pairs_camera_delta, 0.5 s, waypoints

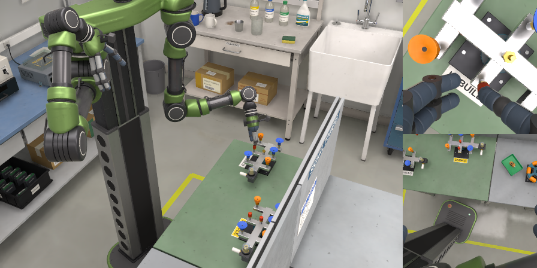R -281 -193 1393, 42 75 51, -25 63 -73, 126, tips 0 -75 146, 12 74 147, -12 74 147. L 256 32 2102, 16 77 62, 9 62 -78, 18, tips 0 17 144, 12 -18 147, -12 -18 147. Base. Camera 2285, -3 -80 -61

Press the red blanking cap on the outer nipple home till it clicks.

R: position x=+2 y=-2 z=+1 rotation rx=-0.1 ry=-0.1 rz=+0.1 | L: position x=+1 y=+13 z=+13 rotation rx=+0.7 ry=-0.4 rz=+0.3 grip=+5 thumb thumb_x=+0 thumb_y=+5 thumb_z=+4 index index_x=+0 index_y=+0 index_z=+0 middle middle_x=+0 middle_y=-1 middle_z=+0
